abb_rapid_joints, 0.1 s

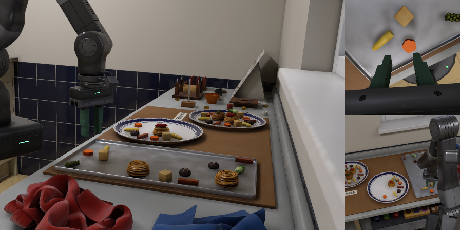R joints -33 32 115 1 34 34, 380 132 77, -1 1 -100, -3 -100 -1, 33. Torso joints 476. Base. Camera 1138 -518 356, -59 78 -22, 79 61 6
MoveAbsJ [-32.9,31.7,114.7,1.0,33.6,34.0], vmax, fine, tool0;
g_MoveTo 32.8;
Set_torso [476.1];
Set_base [0.0,0.0,0.0];

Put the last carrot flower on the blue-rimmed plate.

MoveAbsJ [-30.9,32.7,115.5,0.2,31.8,32.2], vmax, fine, tool0;
